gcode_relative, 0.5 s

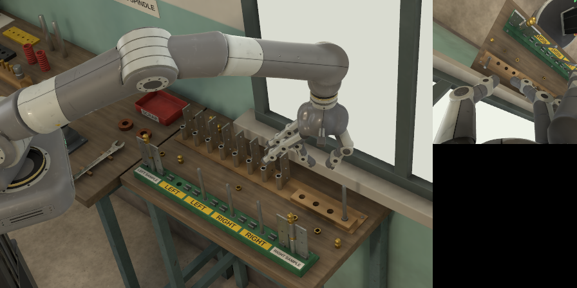R 725 -88 217, -7 3 -100, -88 46 8, 22, tips 0 -24 176, 30 124 157, 0 21 178, -30 122 159. Camera 301 -1243 1365, 12 75 -65, 95 -28 -14

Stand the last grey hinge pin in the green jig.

G91 G1 X39.8 Y-25.8 Z-44.4 A0.4 B0.1 C-0.8 S22.2
